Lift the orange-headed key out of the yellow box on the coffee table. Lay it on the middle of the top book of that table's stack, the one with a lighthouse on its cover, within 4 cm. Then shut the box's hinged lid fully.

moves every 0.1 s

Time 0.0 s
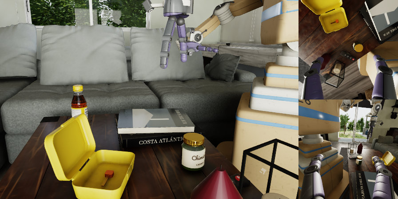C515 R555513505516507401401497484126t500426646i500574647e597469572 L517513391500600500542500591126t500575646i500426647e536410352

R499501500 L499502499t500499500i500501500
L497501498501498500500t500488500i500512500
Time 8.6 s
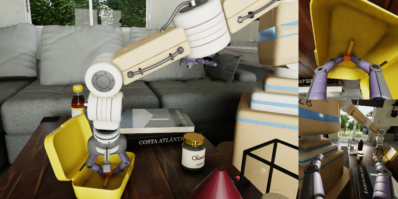C515 R555528505516507401401498484126t500426646i500574647e595487573 L474588389491591540402499481018t500515645i500481646e524497363

L498494503t500490497i500515495
R499501500500500501500 L500488507t500494498i500510497
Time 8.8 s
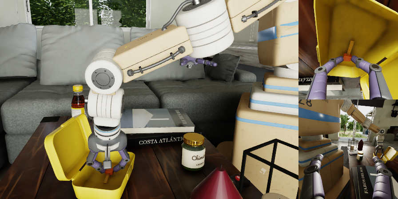C515 R555528505516507401401498484126t500426646i500574647e595487573 L474586389491591540402499480018t500515645i500481646e525497360

L503484514500500499500t500496498i500508498
L507482522
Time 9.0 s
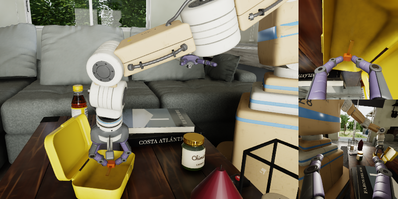C515 R555528505516507401401497484126t500426646i500574647e595487573 L476581393492591540402500480019t500516645i500480646e527496357

L510480530500499499500t500495498
R500501499 L513479537501496500500
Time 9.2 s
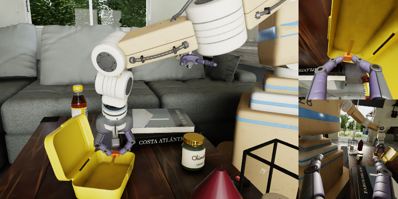C515 R555528505516507401401497484126t500426646i500574647e595487573 L478576400491591539402499479019t500516645i500480646e529495354

L515479544501493500500
L516481547501490499500t500494498i500509497
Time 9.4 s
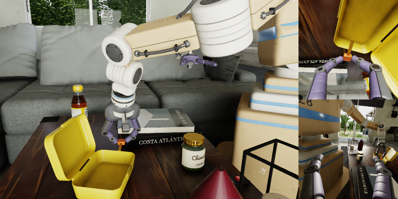C515 R555528505516507401401497484126t500426646i500574647e595487573 L481572410488591539404499473019t500516645i500480646e530496352

L516484548501489499500t500495499i500508498
L516486548501488500500
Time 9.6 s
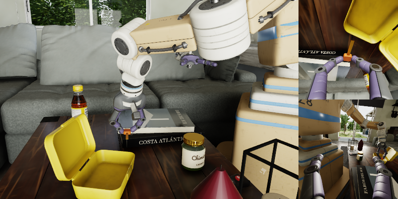C515 R555528505516507401401497484126t500426646i500574647e595487573 L484569417486591538406500467019t500516645i500480646e530497353

L517488549501487500500
L517490550501486499500t500495498
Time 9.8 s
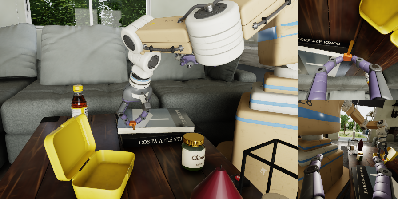C515 R555528505516507401401497484126t500426646i500574647e595487573 L488566427482591537409499458019t500516646i500480646e529500357

L517493550500486499500e484507538
L518496550500486499500t500493497i500510496e479499542
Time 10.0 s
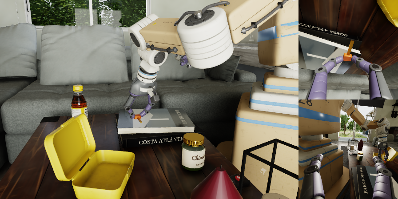C515 R555528505516507401401497484126t500426646i500574647e595487573 L491564438479591535414500449019t500515646i500480647e527502363

L518498551500487500500t500494498i500510497e477494548
L518503551500488500500t500493497i500512496e479493554
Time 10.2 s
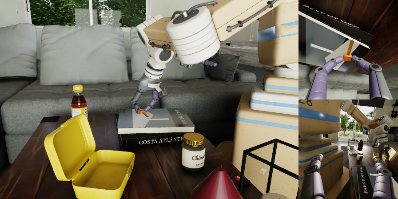C515 R555528505516507401401497484126t500426646i500574647e595487573 L496563451474591533421499439018t500515646i500480646e522501372

L516507548500489499500t500495498i500509497e483493556
L515511543500491499500e492499554
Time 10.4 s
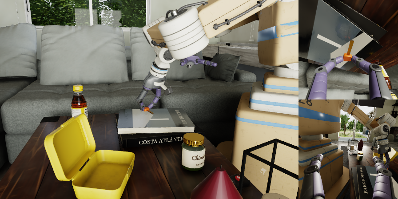C515 R555528505516507401401497484126t500426646i500574647e595487573 L498564459473591531425500434018t500515645i500480646e519500382

L512514535500494500500t500494498i500510497e500505545
L509516526t500492497i500512496e504507534
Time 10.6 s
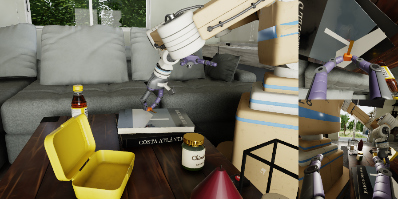C515 R555528505516507401401497484126t500426646i500574647e595486573 L502567469471591529428499430019t500515645i500480646e519501391

R499501499 L506516518t500491497i500514495
L504515512t500490496i500516494
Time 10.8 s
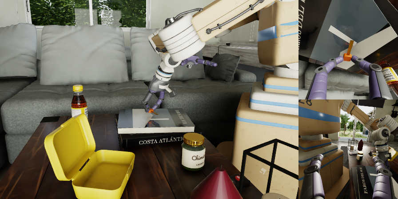C515 R555528505516507401401497484126t500426646i500574647e595487573 L503570472471591529428499431018t500515645i500480646e519502395

L502513507t500494498i500510497
L501512504t500496499i500508498
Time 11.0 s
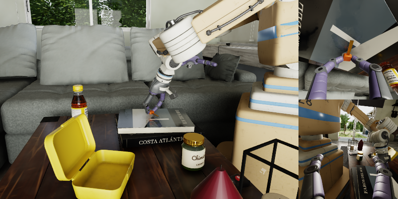C515 R555528505516507401401497484126t500426646i500574647e595487573 L503572474471591529428499430018t500515645i500480646e520503397

L500510502
L500508501
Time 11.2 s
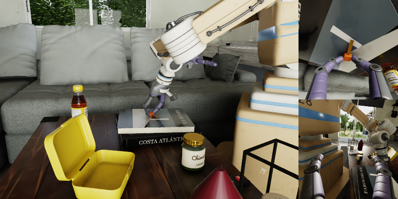C515 R555528505516507401401497484126t500426646i500574647e595487573 L503574474471591529428499431019t500516646i500480647e521504397

Lt500495498
hold
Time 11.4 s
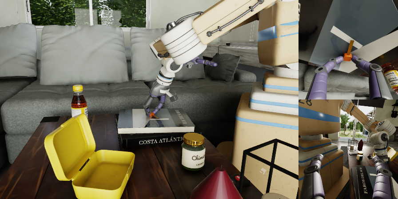C515 R555528505516507401401497484126t500426646i500574647e595487573 L504574474471591529428499431019t500516646i500480646e521504397

hold
L499504499t500496499i500506498
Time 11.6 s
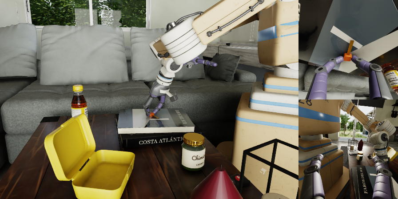C515 R555528505516507401401497484126t500426646i500574647e595487573 L504574474471591529428500431019t500516646i500480646e521504397

Lt500499500i500502500
Lt500501500i500499500
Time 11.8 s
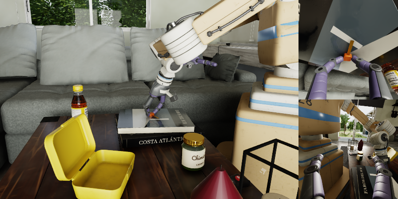C515 R555528505516507401401497484126t500426646i500574647e595487573 L504574474471591530428500431019t500516646i500480646e521504397

L499502499t500504500i500497500
L497498498t500507500i500494500
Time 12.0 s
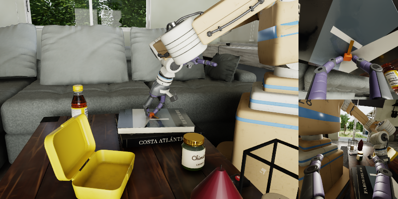C515 R555528505516507401401497484126t500426646i500574647e595487573 L504574474471591529428500431023t500518646i500478646e521504397

L495493496t500511500i500491500
L490487492t500508500i500496500
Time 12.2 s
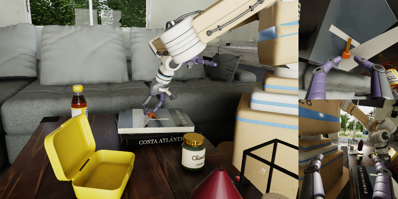C515 R555528505516507401401497484126t500426646i500574647e595487573 L503571473471591530428500431035t500525646i500473647e520503396

L486483488500499500500t500495500i500505500
L480478483500498500500t500495500i500505500
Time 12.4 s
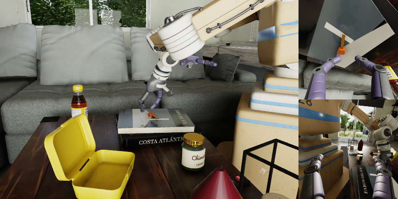C515 R555528505516507401401497484126t500426646i500574647e595487573 L499567470470591529429499430031t500523646i500476647e519501394

L474474477500497499500t500495500i500505500e487477492
L469471473500494499500t500495500i500505500e483466489
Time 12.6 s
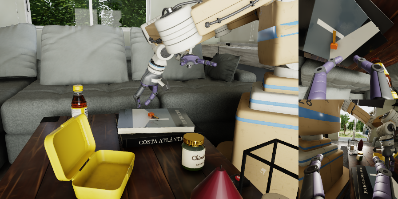C515 R555528505516507401401497484126t500426646i500574647e595487573 L493560465470591529431500428026t500521646i500478647e517497391

L467472470500491500500t500495500i500505500e482459488
L467474468500490500500t500495500i500505500e485458488
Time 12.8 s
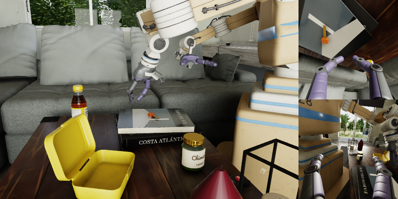C515 R555528505516507401401497484126t500426646i500574647e595487573 L487554459468591527436500423019t500517646i500481647e513489386

L466475466500489499500t500495500i500505500e489461488
L464476465500487499500t500495500i500505500e493464490
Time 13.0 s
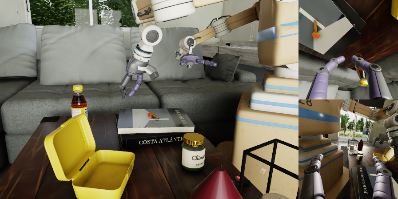C515 R555528505516507401401497484126t500426646i500574647e595487573 L482550453466591525440500420015t500515646i500483647e511481382

L464479465500486499500t500495500i500505500e496472491
L464482464499485500500t500495500i500505500e498479492
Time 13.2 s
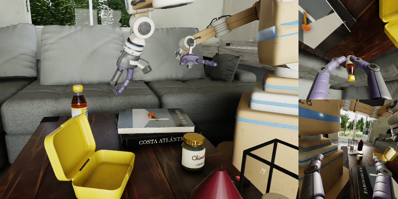C515 R555528505516507401401497484126t500426646i500574647e595486573 L473544444464591521451501413008t500511646i500487647e511475378

L464485463499485500500t500495500i500505500e498479494
L463486461500485500500t500495500i500505500e499480494
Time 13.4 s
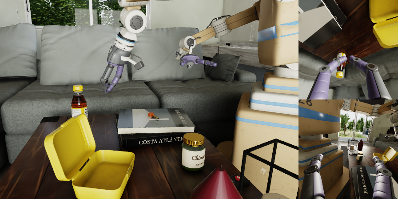C515 R555528505516507401401497484126t500426646i500574647e595487573 L465540435462591516461500408002t500508646i500489647e511472375

L464490460500485500500t500496500i500505500e500486495
L465495460500485500500i500505500e500491497
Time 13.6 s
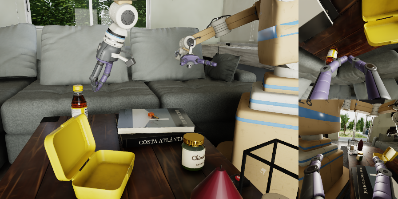C515 R555528505516507401401497484126t500426646i500574647e595486573 L460538429461591513469500405000t500506646i500491647e511469372

L465500458500485500500t500498499i500503499
L466505458500486500500t500493497i500510496
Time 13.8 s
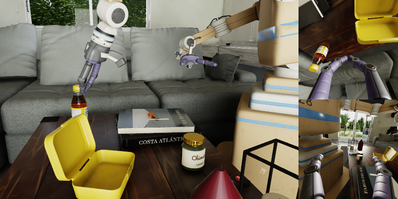C515 R555528505516507401401497484126t500426646i500574647e595487573 L451538418459591508482501402000t500506646i500492647e512468371

L467511458499487500500t500495498i500506497
L470519459499489500500
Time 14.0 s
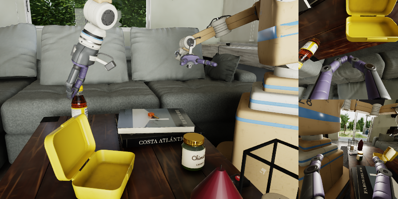C515 R555528505516507401401497484126t500426646i500574647e595487573 L444540409459591504491500400000t500505646i500492647e512469371

L473524461500490500500
L477529465500491500500
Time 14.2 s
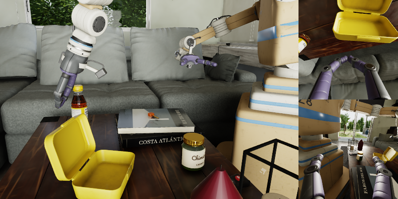C515 R555528505516507401401497484126t500426646i500574647e595487573 L439545400459591501498501400000t500505646i500492647e512470372

L483531472499493501500t500497499
L488528480499496501500i500505498
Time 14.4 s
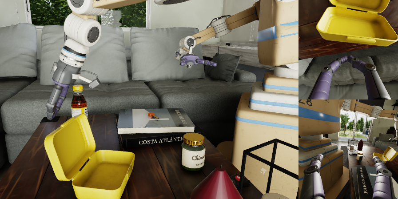C515 R555528505516507401401497484126t500426646i500574647e595487573 L437551395459591499502500400000t500505646i500492647e511473373

L492524487500498500500t500497498
L495521492
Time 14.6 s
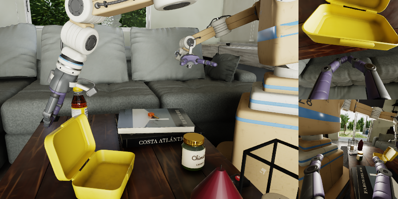C515 R555528505516507401401497484126t500426646i500574647e595487573 L436555392459591499504500400000t500505646i500492647e511476375

L497517495
L500513497
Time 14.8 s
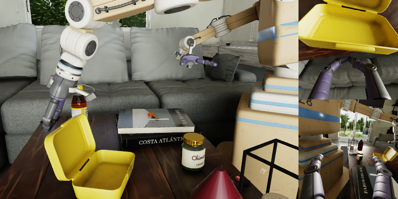C515 R555528505516507401401497484126t500426646i500574647e595487573 L436558391459591499503500400000t500505646i500492647e512477376

L504510498
L507506498t500497499
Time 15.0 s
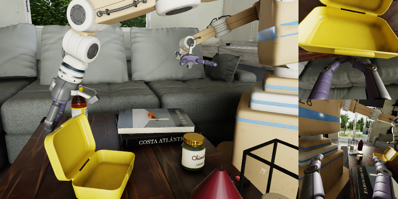C515 R555528505516507401401497484126t500426646i500574647e595487573 L437559391459591498503500400000t500505646i500492647e512478374

L509502497i500504498
L511498498
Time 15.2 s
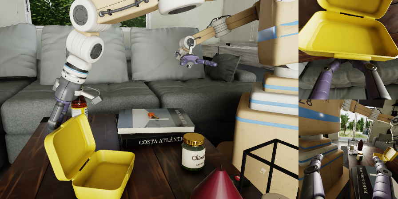C515 R555528505516507401401497484126t500426646i500574647e595487573 L440558391459591498503500400000t500505646i500492647e513478371

L514497497t500497498
L519496496t500498498
